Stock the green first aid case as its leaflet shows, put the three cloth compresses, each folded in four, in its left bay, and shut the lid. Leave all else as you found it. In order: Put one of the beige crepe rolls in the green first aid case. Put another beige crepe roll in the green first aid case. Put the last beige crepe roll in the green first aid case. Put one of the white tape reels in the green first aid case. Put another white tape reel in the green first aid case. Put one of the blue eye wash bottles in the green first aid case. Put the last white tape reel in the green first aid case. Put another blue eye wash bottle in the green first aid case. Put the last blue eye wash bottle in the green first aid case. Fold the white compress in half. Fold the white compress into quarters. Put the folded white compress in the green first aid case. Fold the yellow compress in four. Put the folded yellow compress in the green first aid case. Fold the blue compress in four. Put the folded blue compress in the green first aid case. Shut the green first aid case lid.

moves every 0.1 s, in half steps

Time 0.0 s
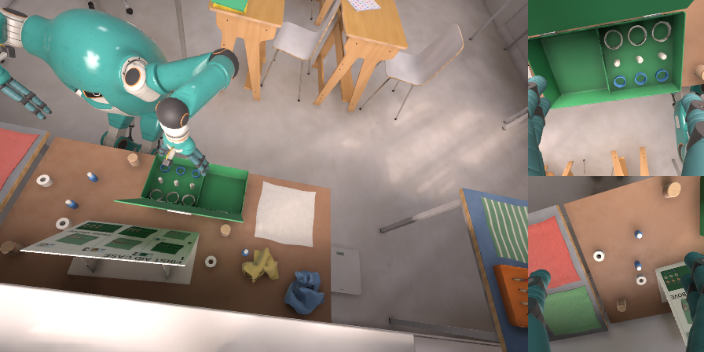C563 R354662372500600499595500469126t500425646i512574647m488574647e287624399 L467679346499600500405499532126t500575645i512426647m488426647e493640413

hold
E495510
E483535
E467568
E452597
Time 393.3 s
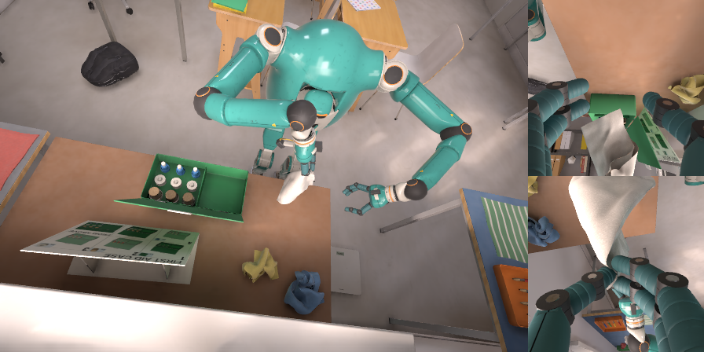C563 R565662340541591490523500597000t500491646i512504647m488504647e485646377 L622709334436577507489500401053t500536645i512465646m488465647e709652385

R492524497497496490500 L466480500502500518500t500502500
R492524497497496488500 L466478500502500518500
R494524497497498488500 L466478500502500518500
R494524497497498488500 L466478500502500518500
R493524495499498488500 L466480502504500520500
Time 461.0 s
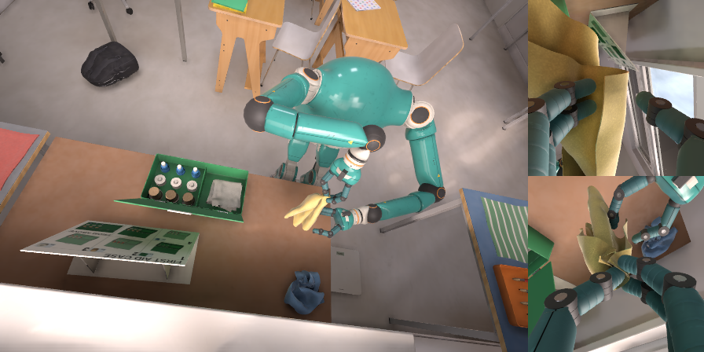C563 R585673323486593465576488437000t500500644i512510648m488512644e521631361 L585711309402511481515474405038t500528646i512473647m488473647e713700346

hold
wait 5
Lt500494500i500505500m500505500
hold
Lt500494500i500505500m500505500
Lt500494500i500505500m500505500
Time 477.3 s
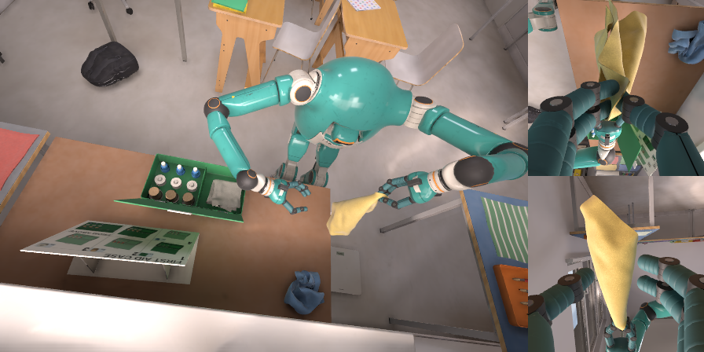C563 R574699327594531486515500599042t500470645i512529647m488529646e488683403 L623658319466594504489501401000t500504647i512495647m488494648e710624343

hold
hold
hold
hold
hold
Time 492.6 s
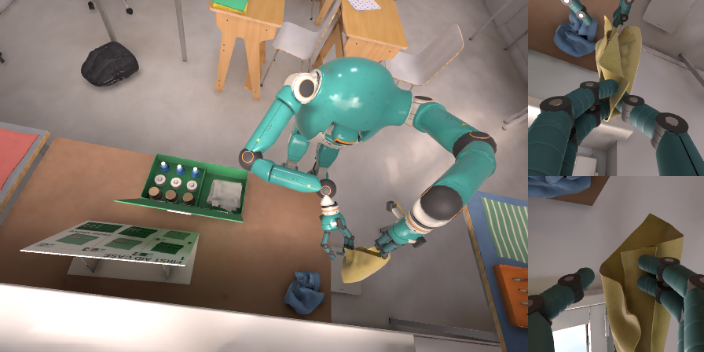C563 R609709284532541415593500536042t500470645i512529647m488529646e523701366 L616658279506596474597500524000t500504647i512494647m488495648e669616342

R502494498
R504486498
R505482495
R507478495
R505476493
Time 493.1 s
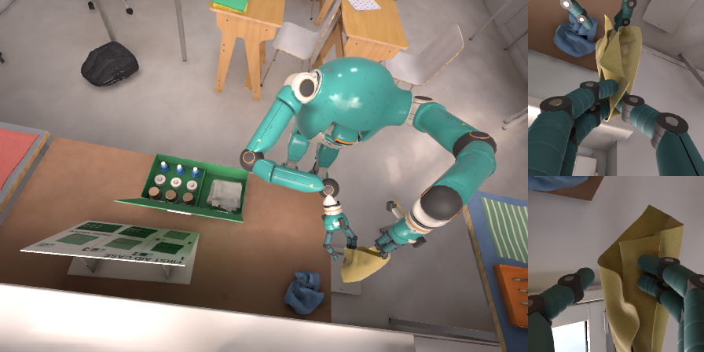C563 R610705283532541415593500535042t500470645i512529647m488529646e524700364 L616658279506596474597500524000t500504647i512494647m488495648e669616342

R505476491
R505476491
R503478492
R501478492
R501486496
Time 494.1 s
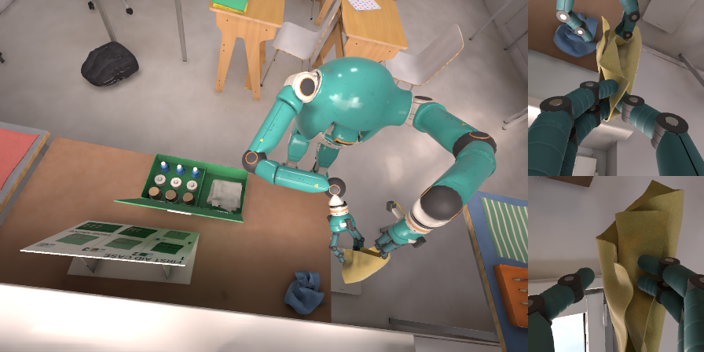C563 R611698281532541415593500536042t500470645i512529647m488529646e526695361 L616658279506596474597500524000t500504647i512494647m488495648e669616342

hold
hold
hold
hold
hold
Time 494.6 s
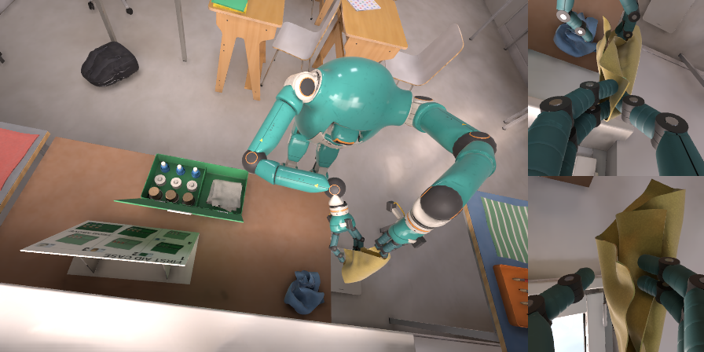C563 R611698281532541415593500536042t500470645i512529647m488529646e526695361 L616658279506596474597500524000t500504647i512494647m488495648e669616342

hold
hold
hold
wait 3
Ri500499500
Rt500504500i500495500m500496500
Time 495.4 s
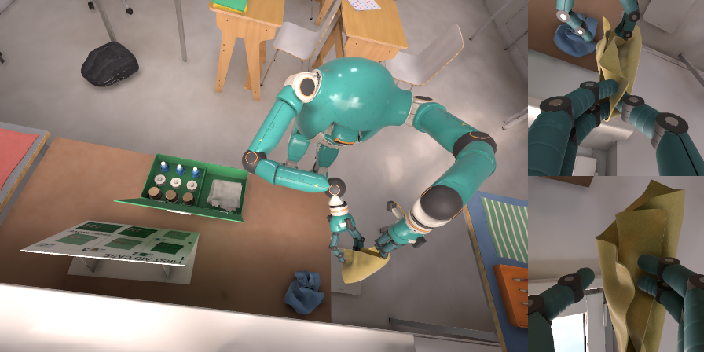C563 R611698281532541415593500536042t500470645i512529647m488529646e526695361 L616658279506596474597500524000t500504647i512494647m488495648e669616342

hold
Rt500504500i500495500m500496500
Rt500504500i500495500m500496500
Rt500504500i500495500m500496500
Rt500504500i500495500m500496500
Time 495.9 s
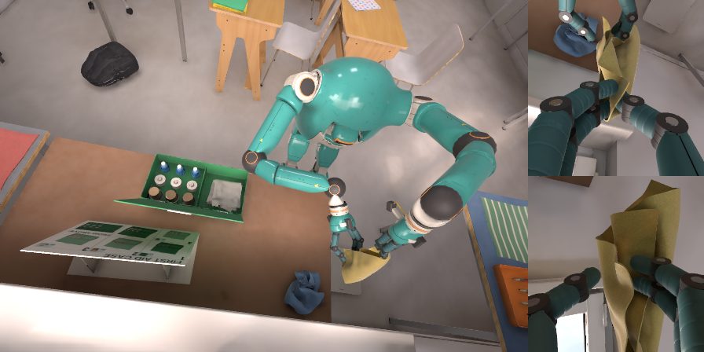C563 R611698281532541415593500536028t500477645i512521646m488523646e526695361 L616658279506596474597500524000t500504647i512494647m488495648e669616342

Rt500504500i500495500m500496500
Rt500504500i500495500m500496500
Rt500504500i500495500m500496500
Rt500504500i500495500m500496500
Rt500504500i500495500m500496500
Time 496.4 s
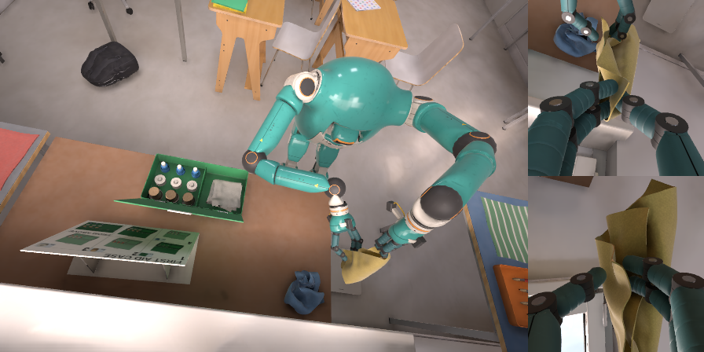C563 R611698281532541415593500536016t500483645i512514647m488517646e526695361 L616658279506596474597500524000t500504647i512494647m488495648e669616342

Rt500504500i500495500m500496500
Rt500504500i500495500m500496500
Rt500504500i500495500m500496500
Rt500504500i500495500m500496500
Rt500504500i500495500m500496500
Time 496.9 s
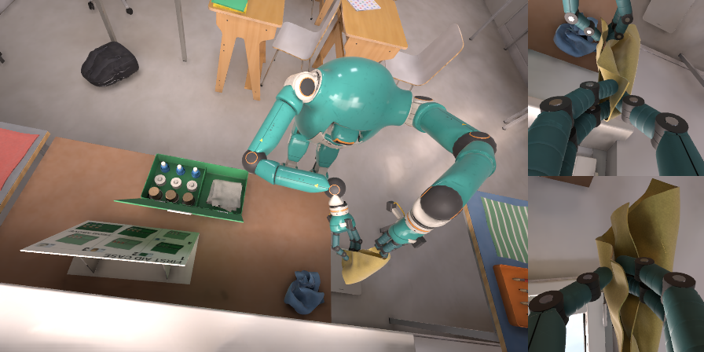C563 R611698281532541415593500536004t500488645i512507647m488511646e526695361 L616658279506596474597500524000t500504647i512494647m488495648e669616342

Rt500504500i500495500m500496500
Rt500504500i500495500m500496500
Rt500504500i500495500m500495500
Rt500504500m500495500
Rt500505500m500495500
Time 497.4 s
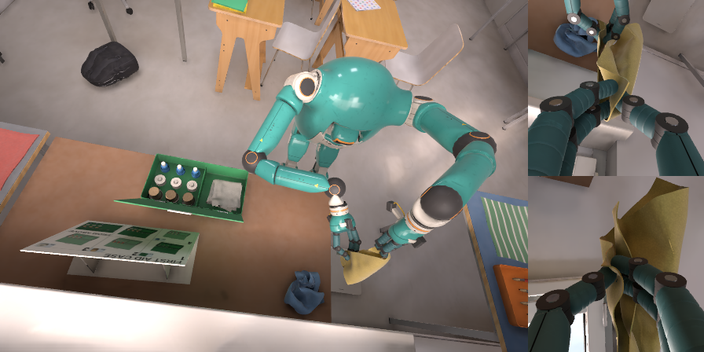C563 R611698281532541415593500536000t500492646i512503648m488506647e526695361 L616658279506596474597500524000t500504647i512494647m488495648e669616342

Rt500506500m500495500
Rt500502499m500499499
Rt500506497i500493497m500495498
Rt500510495i500490495m500492496
Rt500511495
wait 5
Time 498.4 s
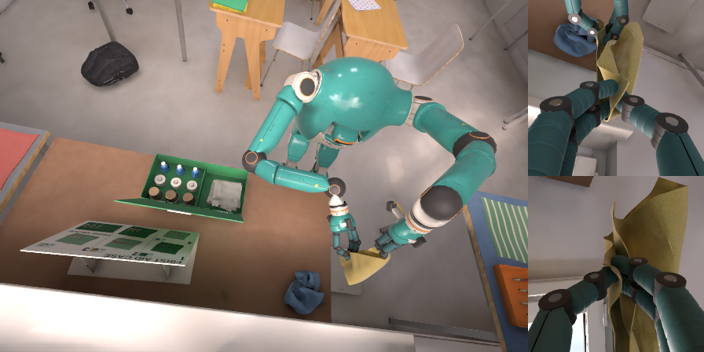C563 R611698281532541415593500536000t500493646i512503648m488505647e526695361 L616658279506596474597500524000t500504647i512494647m488495648e669616342

R496498502500498500500 L500500502500504500500
R493498505502494500500 L502502502500508500500
R485496508504490501500 L502504504500514500500
R479494511506484503500 L503506508500520500500
R478494515506480503500 L505506507500524500500
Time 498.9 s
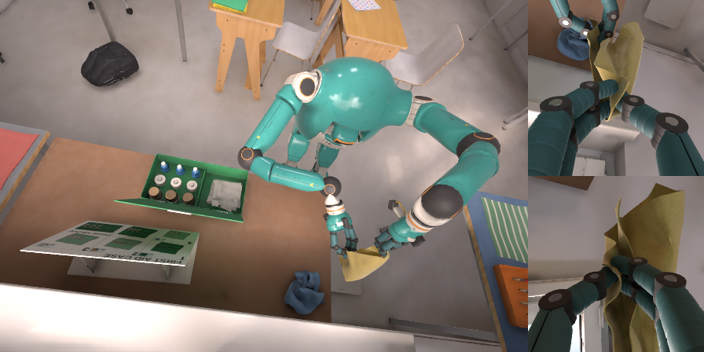C563 R608697282538544419590500543000t500493646i512503648m488505647e521692362 L617659280504596473599500513000t500504647i512494647m488495648e672616341

R476494515507480505500 L505506507500526500500
R474494515509480505500 L507508509502528500500
R474492515508480503500 L507508509502528500500
R476492515508480503500 L505508507502528500500
R476492515509480505500 L505508507502528500500
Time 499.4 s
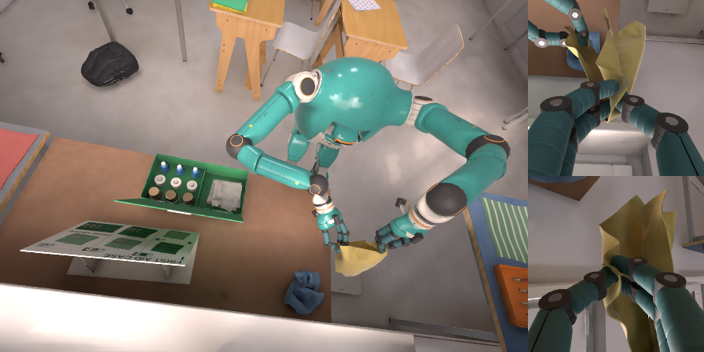C563 R602696287550551430581500559000t500493646i512503648m488505647e510682367 L618661282497596474599500487000t500504647i512494647m488494648e680616340

R478492515509480507500 L505508509502528500500
R482492514511482509500 L507510511500528500500
R483492512511484511500 L507512511502528500500
R483492512512484513500 L507512511502526500500
R484490514512484513500 L506514513502526500500
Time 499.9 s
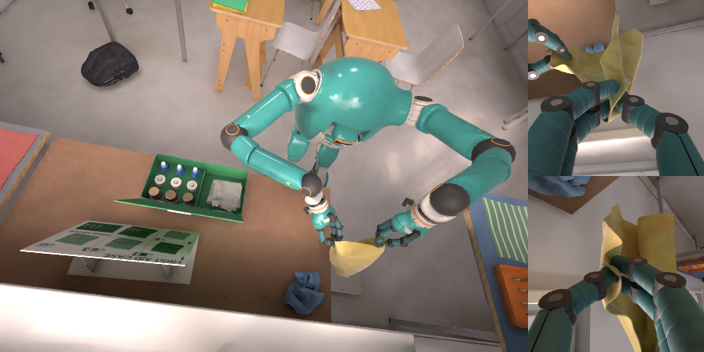C563 R596694291556562444570501571000t500493646i512503648m488505647e505672369 L620664285491597477592500462000t500504647i512495647m488494648e687618340

R486490514512486513500 L508514513502528500500
R486490514510486513500 L508514513502528498500
R486490514510484513500 L507512511502528498500
R486492514512484513500 L505512511502528500500
R485490512512486513500 L506514513504526500500
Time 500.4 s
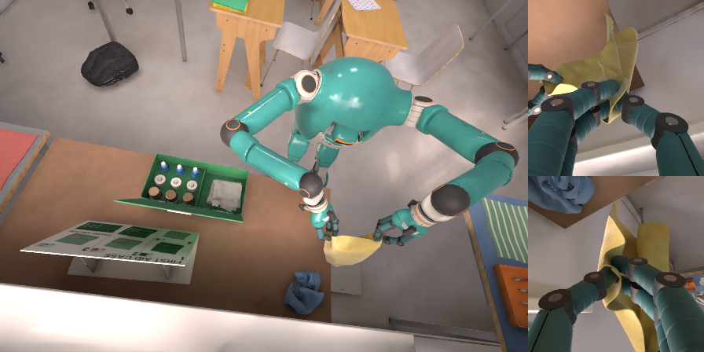C563 R592691295554573458559502581000t500493646i512503648m488505647e505666368 L621667289486597481579499439000t500504647i512495647m488494648e692621339

R486492514512486513500 L508514513504526498500
R486492514512484513500 L508514513502528498500
R487492512510484513500 L507514511502528500500
R489492511510486513500 L507514511502528500500
R491492511508486515500 L506514513502528498500
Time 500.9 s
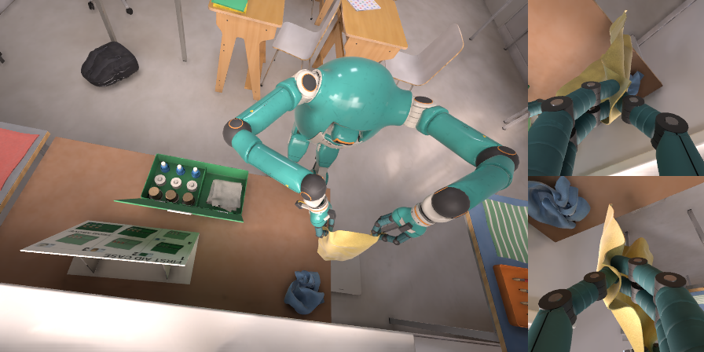C563 R588689299549583473547501588000t500493646i512503648m488505647e508662365 L623671292483598487561500420000t500504647i512495647m488494648e696624338

R491492511506486515500 L504516516501526496500
R494492513506486517500 L506516513501526496500e504502500
R495494511506488517500 L506516513501528496500
R497494510506488517500 L506516513501528496500
R495494511506486517500 L504518514501526496500
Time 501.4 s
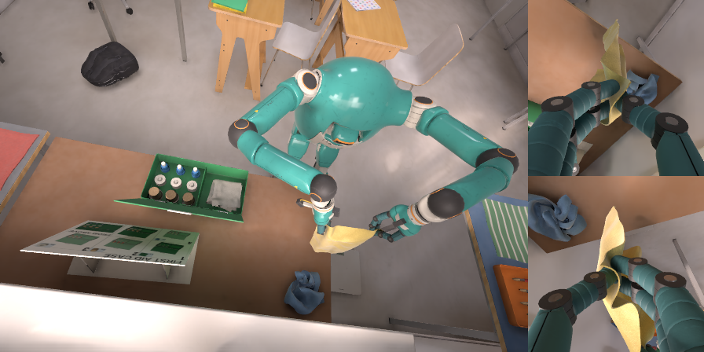C563 R586688302538591483535502593000t500493646i512503648m488505647e512658361 L624676297484598493538499407000t500504647i512495647m488494648e698626338

R495492511506486515500e517476488 L504516514500526498500
R495492511506486515500 L506516515500528498500
R495494511506486517500 L506516515501528496500
R495496511506486517500 L504518514501526496500
R495494511506488517500 L504518514501528496500
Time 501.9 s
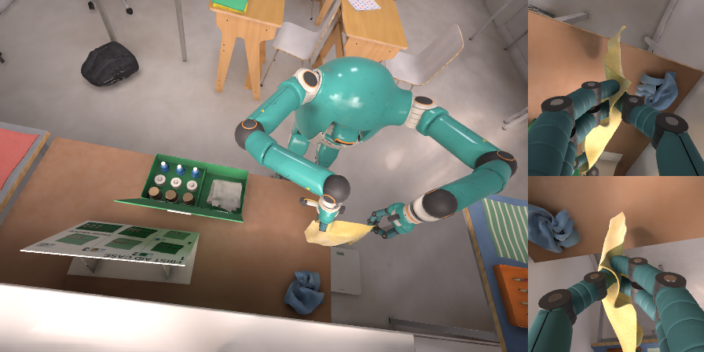C563 R585686306525597493522502598000t500493646i512503648m488505647e517652358 L626681301486599497513499401000t500504647i512495647m488494648e700628337

R495492511504488518500 L504516514501528496500
R497494510504488516500 L504514514501526496500
R497494510506488513500 L504514514501522496500
R497496506503492510500 L503512510500516498500
R499498504503494506500 L502506504500510500500
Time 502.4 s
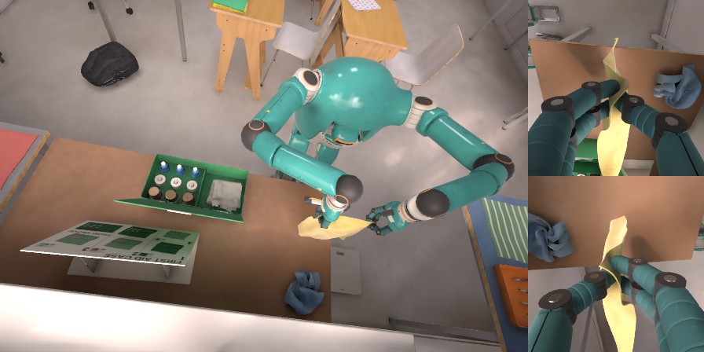C563 R583685308512599498512500599000t500493646i512503648m488505647e521649356 L627685304489599500491499400000t500504646i512495647m488494648e700631336

L500502502
R500500500500500502500
L500500500
hold
hold
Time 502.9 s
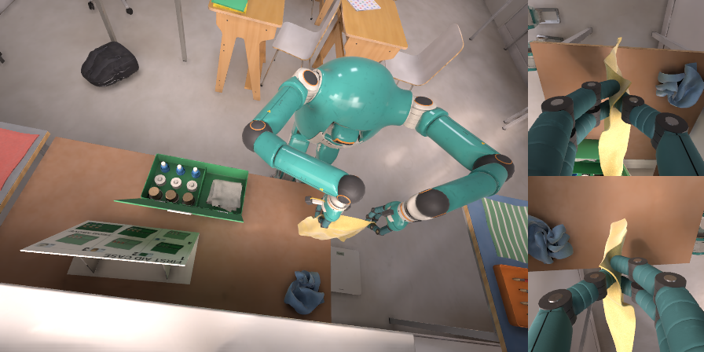C563 R583685308510599499511500599000t500493646i512503648m488505647e522649355 L627685304489599501489500401000t500504646i512495647m488494648e700631336

hold
hold
hold
hold
hold
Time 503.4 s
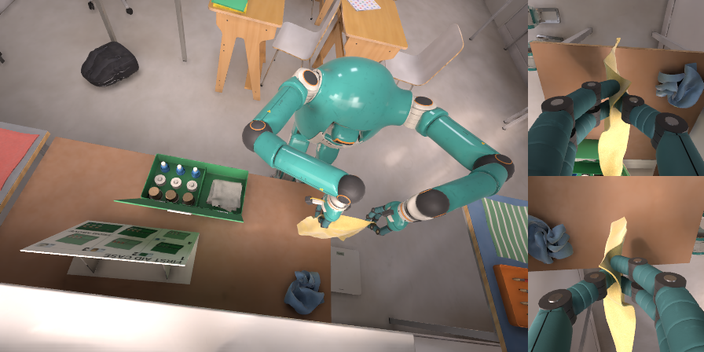C563 R583685308510599499511500599000t500493646i512503648m488505647e522649355 L627685304489599501489500401000t500504646i512495647m488494648e700631336

hold
hold
hold
hold
hold
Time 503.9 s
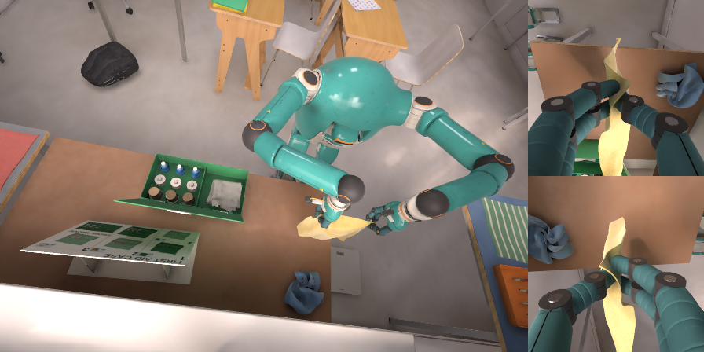C563 R583685308510599499511500599000t500493646i512503648m488505647e522649355 L627685304489599501489500401000t500504646i512495647m488494648e700631336

hold
hold
hold
hold
hold
R498506498 L500506498
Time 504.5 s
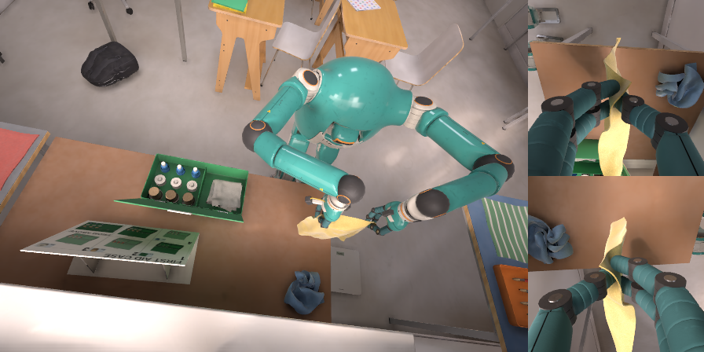C563 R583685308510599499511500599000t500493646i512503648m488505647e522649355 L627685304489599501489500401000t500504646i512495647m488494648e700631336

R496512497 L499512494
R491522491 L499522490
R486530488 L498532486
R486538488498500500500 L498542486498500498500
R489542493496500500500 L499544492496502500500
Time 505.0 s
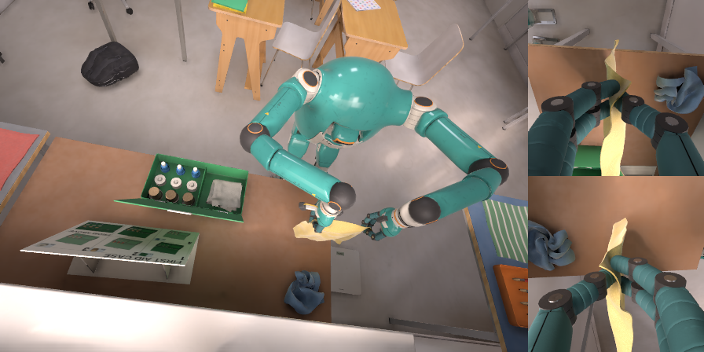C563 R580693306510599498511501599000t500493646i512503648m488505647e520653356 L627693301490599500489499401000t500504646i512495647m488494648e699634335

R495540507494500501500 L501538508494502501500
R500534518492500501500 L502532520492500501500
R504524532490500501500 L504524534490500501500
R505518542490500501500e474500519 L505518544490500501500
R505516544490500501500 L506516546490500503500e524488511
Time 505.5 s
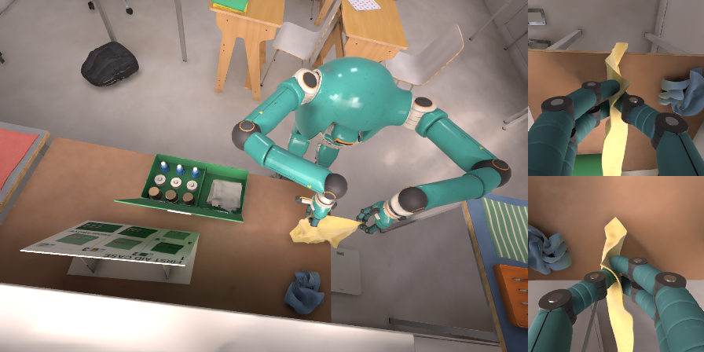C563 R581700313509599490511509599000t500493646i512503648m488505647e514656360 L627701309489599492489491401000t500503646i512495647m488494648e704636336

R505518544490500501500 L505518544490500503500
R505520544490500499500 L505518542490500501500
R505524542490500501500 L505522542492500501500
R505526540492500501500 L503526542492500501500
R505528538494500501500 L505528540492500501500
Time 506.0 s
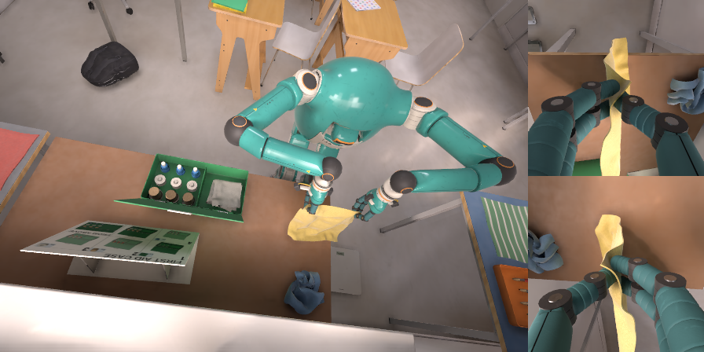C563 R582707324509598481511518598000t500493646i512503648m488505647e508658365 L629707320488598483489481402000t500503646i512495647m488494648e709635338

R505530538496500500500 L505530538
R504532536496500500500 L504530536498500500500
R504532536 L502532534498500500500
R504532534 L504532534
R504534534 L504534534
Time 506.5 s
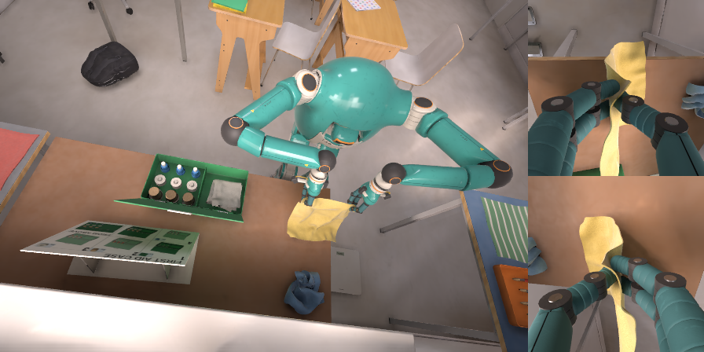C563 R583715334508597478511521597000t500493646i512503648m488505647e506662367 L630716330488597480490479403000t500503646i512495647m488494648e709638337

R504534532 L504534532502500500500e493510493
R504536530504500500500 L504536530504500500500
R503538528506500499500 L503536528506502499500
R503536526506500499500 L503536526
R503532524504500500500 L503532524504500500500
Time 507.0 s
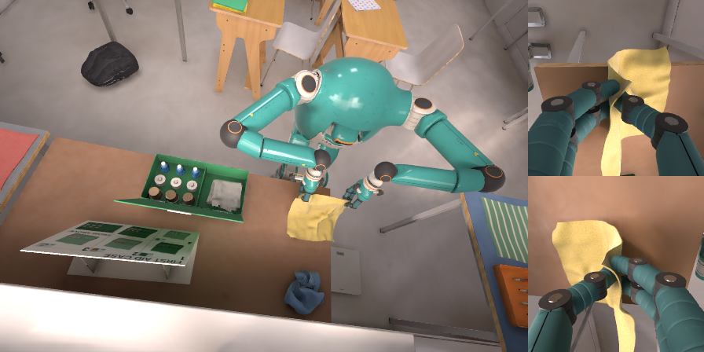C563 R584725342509598482511517598000t500493646i512503648m488505647e505668368 L631725337488598484489482402000t500503646i512495647m488494648e707643335

R502524516504500500500 L502524518504500500500
R501514510 L501514510
R501506506 L500506504
R500502502
hold
hold
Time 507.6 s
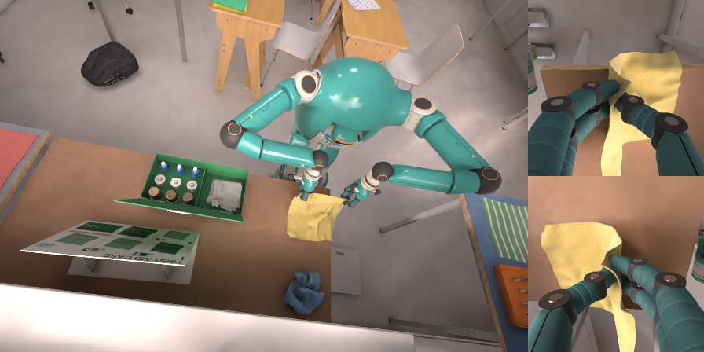C563 R584728344509598483511516598000t500493646i512503648m488505647e505670369 L631728339488598485489484402000t500503646i512495647m488494648e707646334

hold
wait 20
R500504496502500500500 L500504496504500500500
R499508490506500499500 L499508490506500499500
R498514482510500499500 L498514480508500499500
R497518474512500499500 L497518472512500499500
